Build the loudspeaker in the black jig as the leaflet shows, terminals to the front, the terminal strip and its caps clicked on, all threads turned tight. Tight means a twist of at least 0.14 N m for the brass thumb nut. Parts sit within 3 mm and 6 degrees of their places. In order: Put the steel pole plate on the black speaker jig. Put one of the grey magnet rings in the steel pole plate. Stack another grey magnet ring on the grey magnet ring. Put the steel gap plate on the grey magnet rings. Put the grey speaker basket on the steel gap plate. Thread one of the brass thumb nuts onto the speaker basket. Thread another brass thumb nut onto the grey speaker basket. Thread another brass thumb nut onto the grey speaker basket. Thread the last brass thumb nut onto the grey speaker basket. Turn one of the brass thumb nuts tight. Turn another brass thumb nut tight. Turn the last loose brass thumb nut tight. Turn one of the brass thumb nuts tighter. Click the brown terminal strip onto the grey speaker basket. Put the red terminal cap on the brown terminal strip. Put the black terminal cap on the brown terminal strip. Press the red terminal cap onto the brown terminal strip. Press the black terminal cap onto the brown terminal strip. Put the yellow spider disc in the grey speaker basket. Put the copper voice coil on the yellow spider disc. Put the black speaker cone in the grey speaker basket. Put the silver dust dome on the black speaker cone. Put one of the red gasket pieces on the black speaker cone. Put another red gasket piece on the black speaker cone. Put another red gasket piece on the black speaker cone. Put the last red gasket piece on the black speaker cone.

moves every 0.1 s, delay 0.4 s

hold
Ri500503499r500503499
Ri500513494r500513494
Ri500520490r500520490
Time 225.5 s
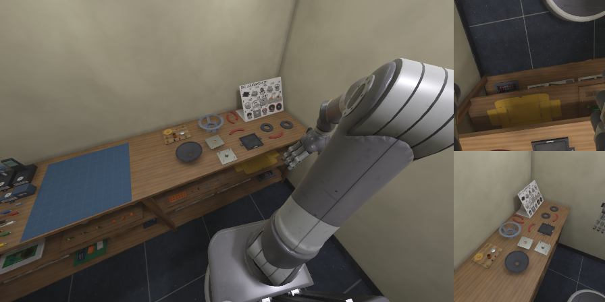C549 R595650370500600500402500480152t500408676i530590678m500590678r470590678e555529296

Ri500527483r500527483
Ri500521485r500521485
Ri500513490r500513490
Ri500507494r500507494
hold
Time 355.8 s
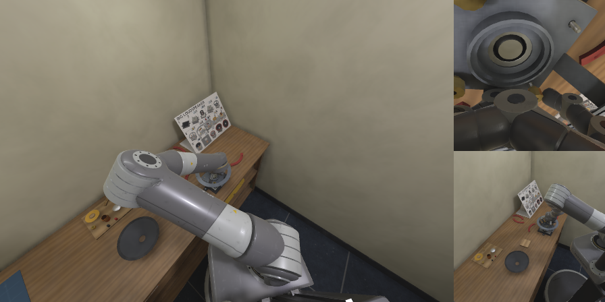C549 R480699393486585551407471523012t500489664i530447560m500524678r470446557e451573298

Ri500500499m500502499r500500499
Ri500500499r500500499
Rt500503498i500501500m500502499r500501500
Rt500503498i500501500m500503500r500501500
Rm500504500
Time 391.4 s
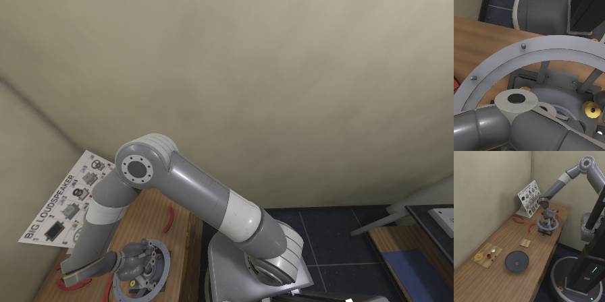C549 R423698273538592513521505402037t500529622i530447560m500590677r470446558e457567304

R501485499t500500499m500482506
R516488501t500500502
R528497504t500500502m500493501
R523507504t500500499m500504497
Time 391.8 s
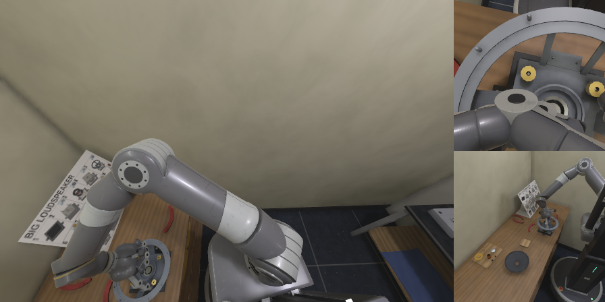C549 R418697273538592512520505402034t500530622i530447560m500588678r470446558e456568303

R510512502t500499498m500510495
R497510499t500500499m500510497
R490504498t500500502m500508498
R488502498t500501502m500504500
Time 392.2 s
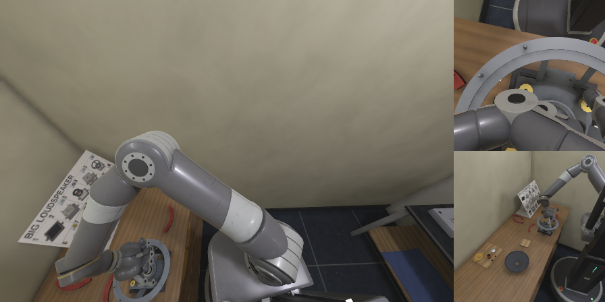C549 R426695274537592513520505402023t500530623i530447560m500576681r470446558e459563304

R486502499t500500499
R483500501t500499498m500496502
R483498503t500499500m500489504
R491491501t500500502m500485505
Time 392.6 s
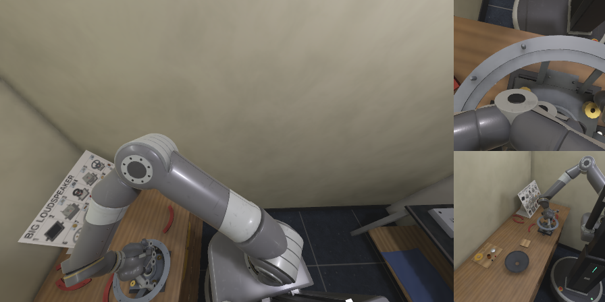C549 R423698273538592513521505402037t500530623i530447560m500590677r470446558e457567304

R501485498t500501502m500485505
R516488500t500500499m500486504
R528497504m500492501
R523507504t500500499m500504498
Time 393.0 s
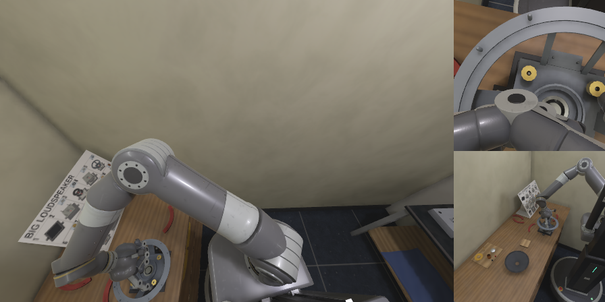C549 R418697273538592512520505402036t500529623i530447560m500588678r470446558e456568303

R509512502t500501501m500510497
R497510499t500501501
R490504498t500500499m500506498
R488502498t500499499m500503499
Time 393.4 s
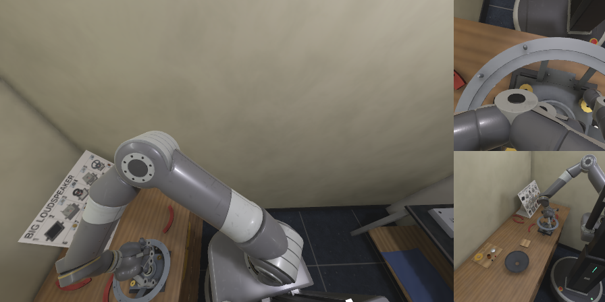C549 R426695274537592513520505402024t500529622i530447560m500577681r470446558e459563304

R486502499t500499500m500501500
R483500501t500500502m500497501
R483498503t500501501m500491503
R491491501t500500499m500484505
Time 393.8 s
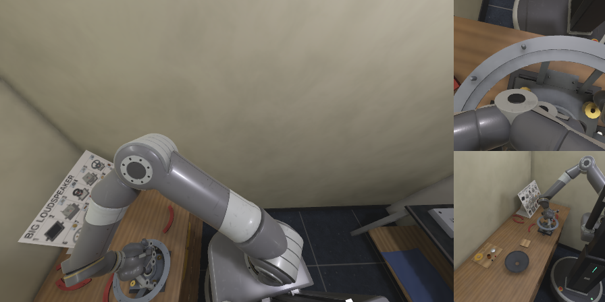C549 R423698273538592513521505402036t500530622i530447560m500589677r470446558e457566304

R501485498m500481506e506493501
R516488500t500499500m500482505
R528498504t500500502m500490503
R523507504t500501501m500505499
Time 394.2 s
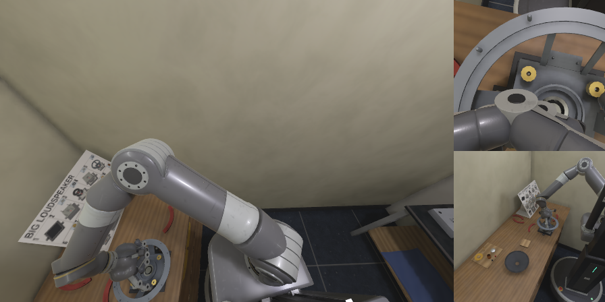C549 R418697273538592512520505402034t500530623i530447560m500588677r470446558e456568302

R510513502t500500499m500514496
R497510499m500515495
R490505499t500500499m500510496
R488502499t500501502m500502499
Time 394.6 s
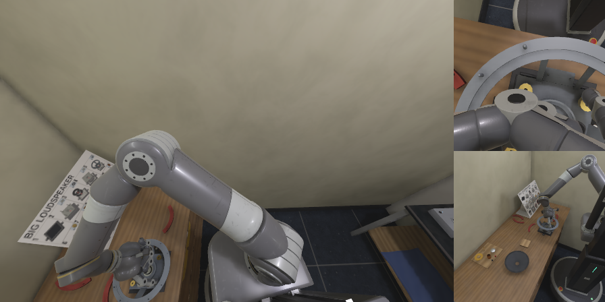C549 R426695274537592512520505402021t500530624i530447560m500575682r470446558e460563305

R486502498t500501502m500498501
R485500500t500500499m500492503
R484498503t500499498m500486505
R491491502t500499500m500483506
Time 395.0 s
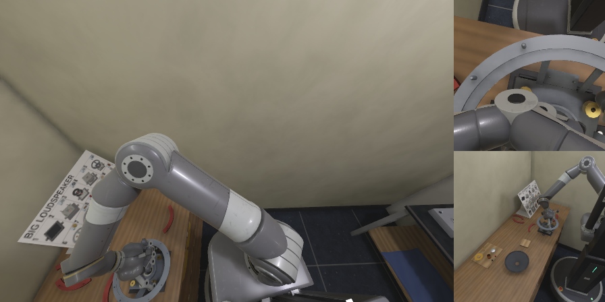C549 R423698273538592513521505402038t500530622i530447560m500591676r470446558e457566304

R501485499t500500502m500482506
R516488500t500501502m500482505
R528498503t500500499m500491502
R523507504m500504498
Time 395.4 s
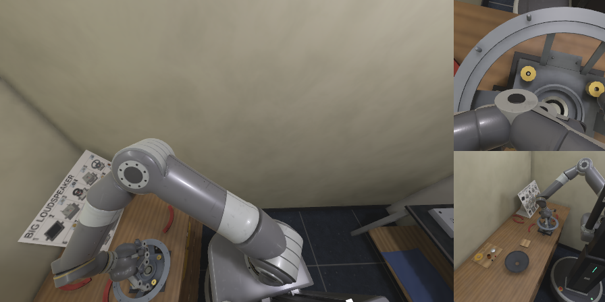C549 R418697273538592512520505402034t500530622i530447560m500587678r470446558e456568303

R511513503t500500499m500514495
R498510500t500500501m500514496
R491505498m500511497
R488502498t500500499m500503499
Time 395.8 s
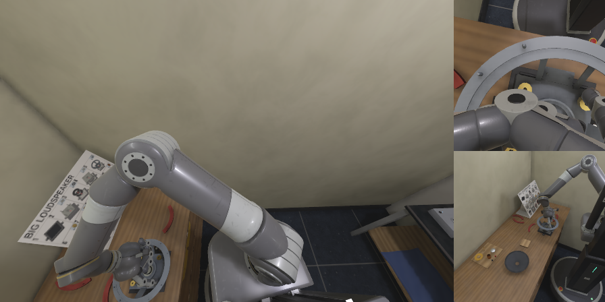C549 R426695274537592512520505402021t500530623i530447560m500575682r470445558e460563304

R486501498m500498501
R484500500t500499500m500492503
R484498503t500500502m500486505
R491491502t500500502m500483506
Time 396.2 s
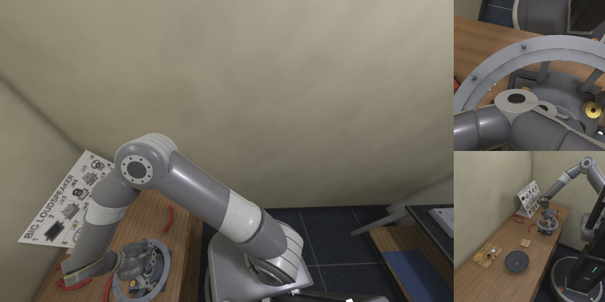C549 R423698273538592513521505402038t500530623i530447561m500591676r470446558e457566304

R501485499t500500499m500481506
R517489500m500484504
R529497503t500500499m500493501
R523501504t500501501m500505498
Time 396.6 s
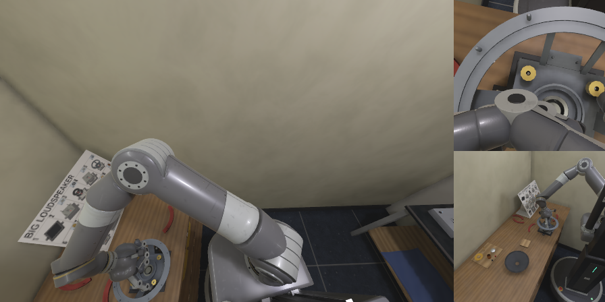C549 R418697273538592512520505402034t500530624i530447561m500587678r470446558e456568302

Rt500501501m500512496
Rt500500499m500511497
Rt500499499
R501500501t500499500
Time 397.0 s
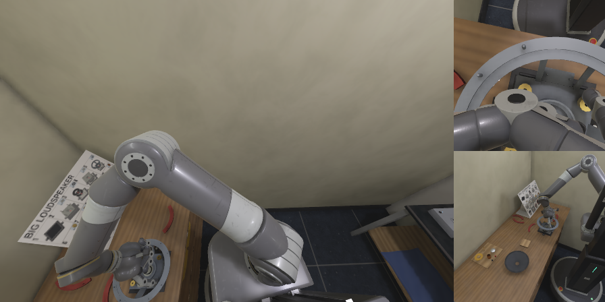C549 R426694274537592512520505402024t500530623i530447561m500578681r470445558e460562304

R501506501t500500502
R501512500t500501501
R497510499t500500499
R491504499
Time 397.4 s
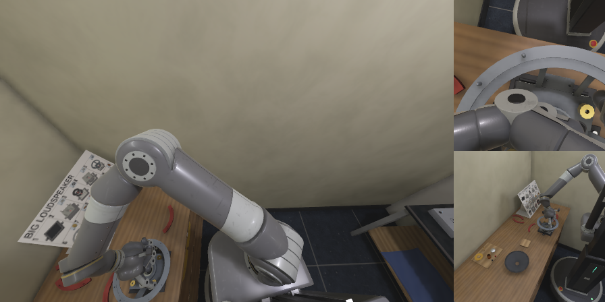C549 R426694274537592513520505402033t500530622i530447561m500586678r470446558e460562304

R488501498t500499500
R486501498t500500502
R483501501t500501502m500495502
R483498503t500500499m500490503
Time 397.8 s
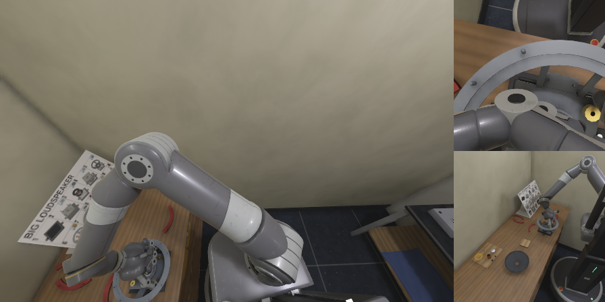C549 R425698274538592513521505402034t500530622i530447561m500587678r470445558e458565304

R491491502m500485505e500500501
R501485499t500500499m500482506
R517489500t500501502m500483505
R528498503t500501501m500491502
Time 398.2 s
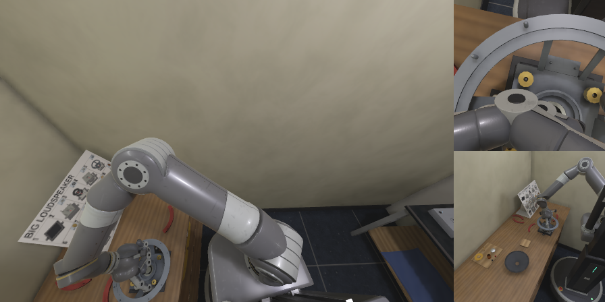C549 R419698273538592513521505402038t500530624i530447561m500591676r470445558e455568302

R523507504t500500499m500505498
R510512502m500512496
R497510500t500499500m500512496
R490504499t500500502m500509497
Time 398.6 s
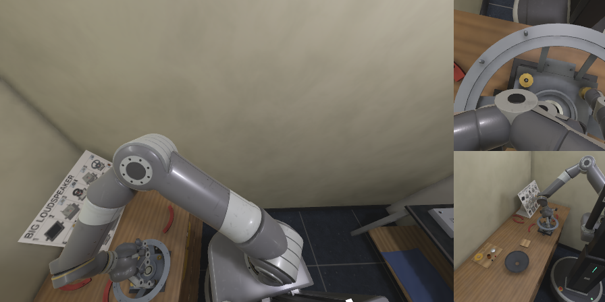C549 R425695274537592513520505402020t500531623i530447561m500574682r470445558e459564304

R488501498t500500502m500504499
R486501498t500500499
R483501500m500496502
R483498503t500500499m500490504
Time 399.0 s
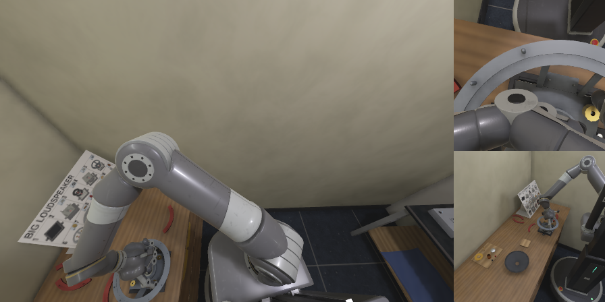C549 R424698274538592513521505402036t500530623i530447561m500589677r470445558e458566304

R491491501t500500502m500484506
R501485498t500501502m500482506
R516488500t500500499m500483505
R528497504m500490502
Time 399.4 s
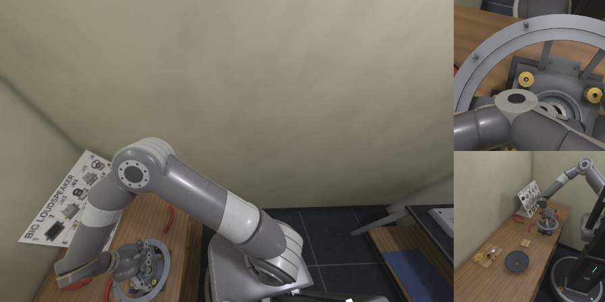C549 R419698273538592513521505402038t500530622i530447561m500592676r470445558e455568303

R523507504t500500499m500505498
R511514502t500500502m500513496
R497510499t500500502m500513496
R490504499t500499499m500509497
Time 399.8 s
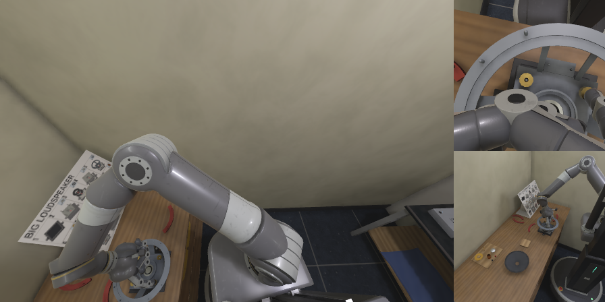C549 R424694273537592512520505402021t500530622i530447561m500574682r470445558e459563304

R488501498t500499498m500503499
R487502498t500500499m500499500
R484501500t500501502m500494502
R484498503t500501502m500489503
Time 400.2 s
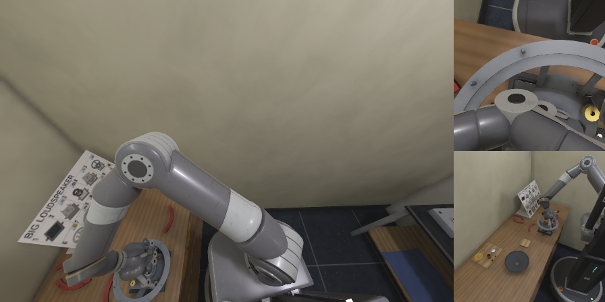C549 R425698274538592513521505402035t500530623i530447561m500588678r470445558e458565304

R491491502t500500499m500484505
R501485499t500499498m500481506
R516488500t500500499m500483505
R528498503t500500502m500491503
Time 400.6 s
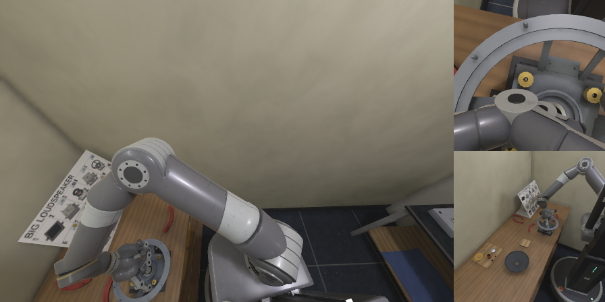C549 R419698273538592513521505402038t500530624i530447561m500591676r470445558e455568303

R523507504t500501502m500506499e507496508
R510513502t500500499m500514496e498506505
R497510500t500499498e494509501
R490504499t500499500m500508497
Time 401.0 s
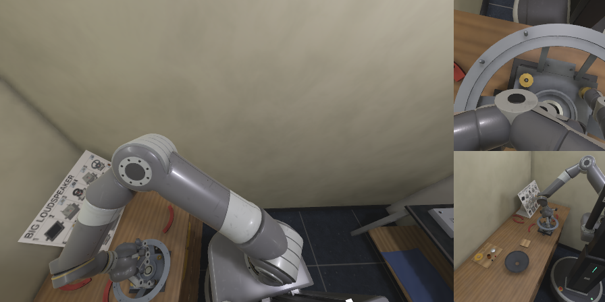C549 R425694274537592512520505402021t500530623i530447561m500574682r470445558e459563303

R488502498t500500502m500502499
R486502498t500501501m500499500
R484501501t500500499m500494502
R484498503m500488504
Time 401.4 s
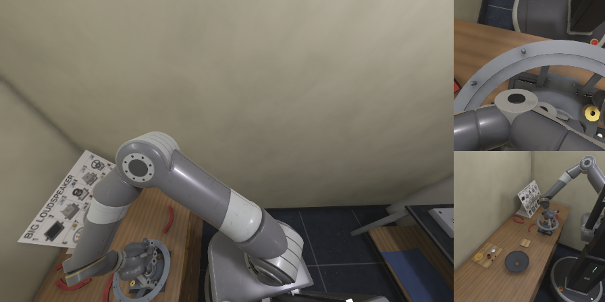C549 R424698273538592513521505402037t500529622i530447561m500589677r470445558e458566304

R491491501t500500499m500483505
R501485498t500500502m500481506
R516488500t500501501m500482505
R528497504t500500499m500492503
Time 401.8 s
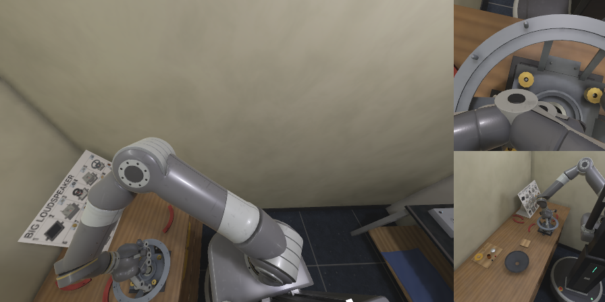C549 R419698273538592513521505402038t500530622i530447561m500591676r470445558e455568303

R523507505m500506499
R510513502t500499500m500515496
R497510499t500500502m500514495
R490505499t500501502
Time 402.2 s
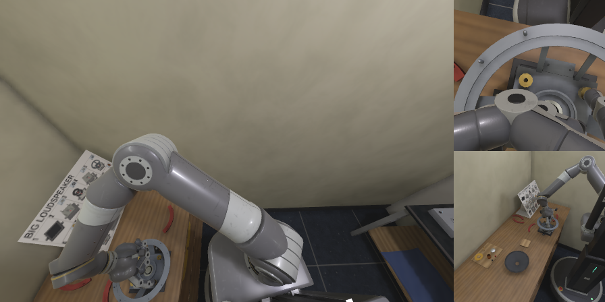C549 R425694274537592512520505402020t500530622i530447561m500574682r470445558e459563304

R488502499t500500499m500501499
R487501498m500497501
R484500500t500500499m500492503
R484498503t500500502m500486505
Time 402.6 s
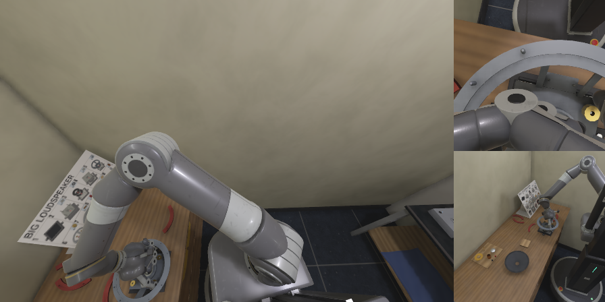C549 R424698274538592513521505402036t500530624i530447561m500590677r470445558e458565304

R491492502t500501502m500482506
R501485499t500500499m500481506
R516488500m500482505
R528497504t500500499m500490502
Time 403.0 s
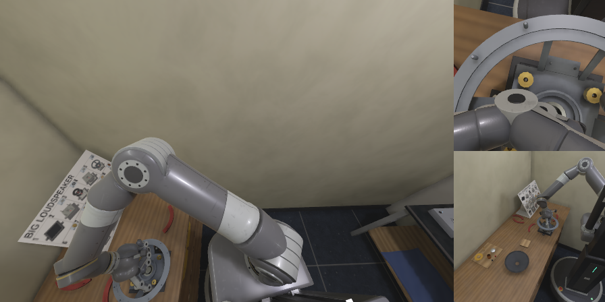C549 R419698273538592513521505402038t500529622i530447561m500591676r470445558e456568303

R523501504t500500502m500505498
Rt500500502m500514496
Rt500499499
Rt500499498m500507498
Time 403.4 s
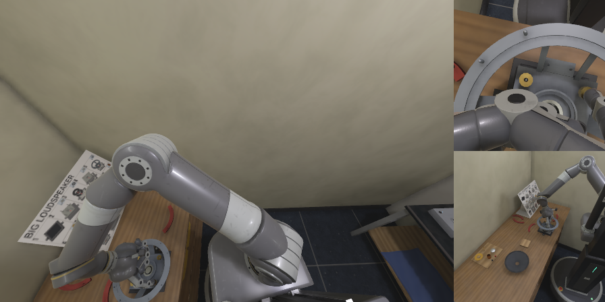C549 R425694274537592512520505402020t500530622i530447561m500573682r470445558e459563304

R500501501t500500499
R501506501t500501502
R501512500t500501502
R497510499t500500499
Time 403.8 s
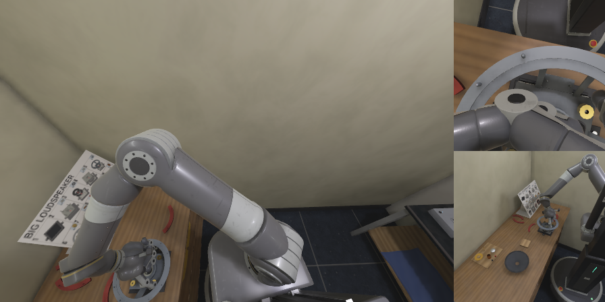C549 R426694274537592513520505402033t500530622i530447561m500587678r470445558e460562304

R491504499t500499498
R488501498t500499500
R486501498t500500502m500499500
R484500501t500501502m500495502
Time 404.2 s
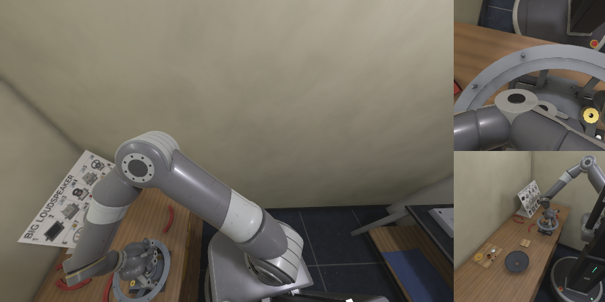C549 R425698274538592513520505402033t500530623i530447561m500587678r470445558e458565304

R484498503t500500499m500490504
R491491502m500484505
R500485499t500500499m500481506
R516489500t500500501m500482505
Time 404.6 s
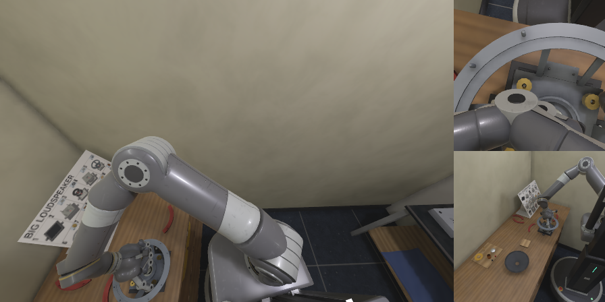C549 R421698273538592513521505402039t500530624i530447561m500592676r470445558e456567303

R528498503m500492502e513488509
R524507504t500500499m500506498
R511513503m500515495
R497510499t500500499m500514496
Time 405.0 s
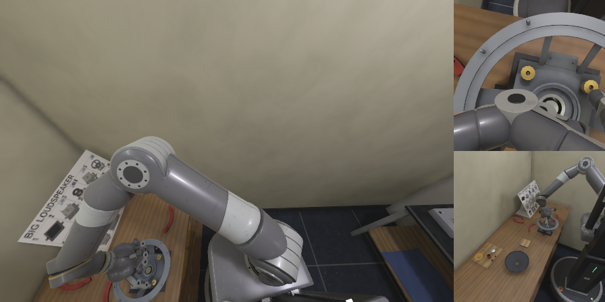C549 R422694273537592512520505402022t500530623i530447561m500575682r470445558e458564302

R490504498t500500502m500509497
R488502498t500500502m500502500r500500499
R487502499t500500499m500498501
R485500501t500500498m500492502
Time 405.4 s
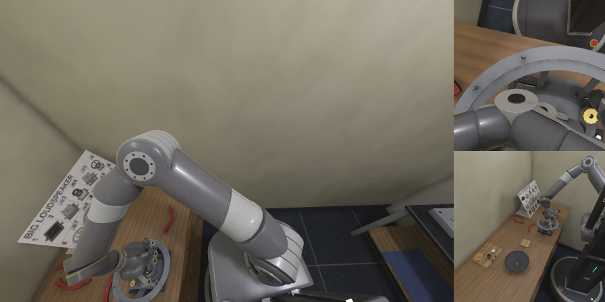C549 R426697274537592513520505402033t500530622i530447561m500586678r470445558e459565305

R484498503t500500499m500488504
R491491501t500500502m500484505
R501485499t500500502m500481506
R516489500t500500499m500481505
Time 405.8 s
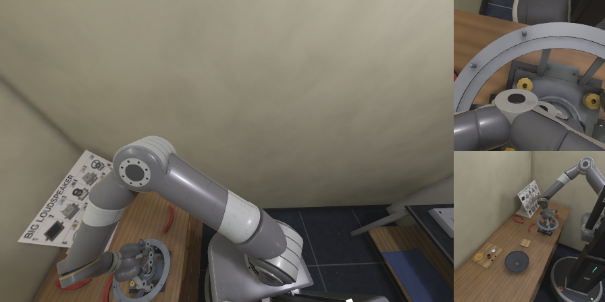C549 R420698273538592513521505402038t500530622i530447561m500592676r470445558e456568303

R528498503t500499499m500491502
R523507504t500500499m500506499
R511513503t500500502m500515496
R498510500t500501501
